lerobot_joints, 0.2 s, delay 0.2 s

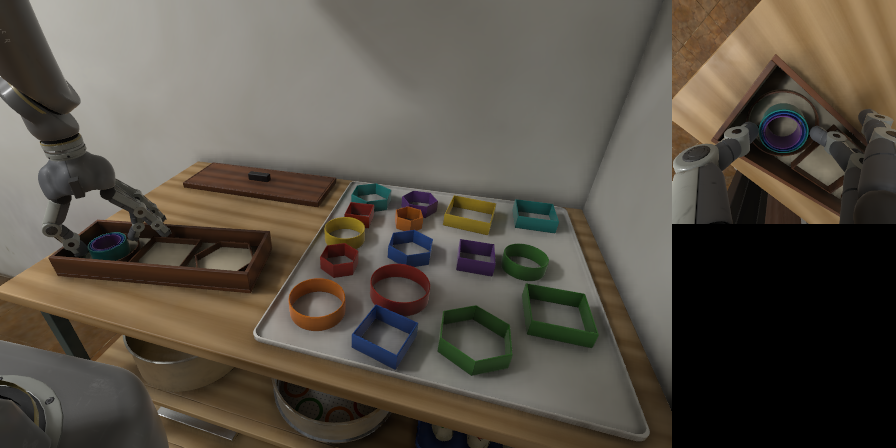R joints -26 36 13 105 -26 46 82, 498 314 48, 2 -2 -100, 68 -73 2, 70, tips 0 -47 176, 30 104 172, 0 46 178, -30 103 172. Torso joints 749. Base. Camera 15 -272 458, 82 21 -53, 24 -97 -2
{"j1.pos": -26.2, "j2.pos": 36.5, "j3.pos": 12.8, "j4.pos": 105.2, "j5.pos": -26.2, "j6.pos": 45.9, "j7.pos": 82.3, "grip.pos": 46, "thumb_x.pos": 0.0, "thumb_y.pos": -47.2, "thumb_z.pos": 175.8, "index_x.pos": 30.3, "index_y.pos": 103.6, "index_z.pos": 171.8, "middle_x.pos": 0.0, "middle_y.pos": 46.4, "middle_z.pos": 178.1, "ring_x.pos": -30.3, "ring_y.pos": 103.4, "ring_z.pos": 171.9, "t1.pos": 748.6, "forward.pos": 0.0, "left.pos": 0.0, "turn_left.pos": 0.0}

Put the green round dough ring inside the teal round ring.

{"j1.pos": -25.8, "j2.pos": 35.0, "j3.pos": 13.1, "j4.pos": 105.3, "j5.pos": -26.0, "j6.pos": 47.5, "j7.pos": 81.3, "grip.pos": 51, "thumb_x.pos": 0.0, "thumb_y.pos": -54.1, "thumb_z.pos": 175.8, "index_x.pos": 30.3, "index_y.pos": 107.6, "index_z.pos": 169.8, "middle_x.pos": 0.0, "middle_y.pos": 49.8, "middle_z.pos": 178.0, "ring_x.pos": -30.3, "ring_y.pos": 107.4, "ring_z.pos": 169.9, "t1.pos": 748.6, "forward.pos": -0.1, "left.pos": 0.0, "turn_left.pos": 0.0}
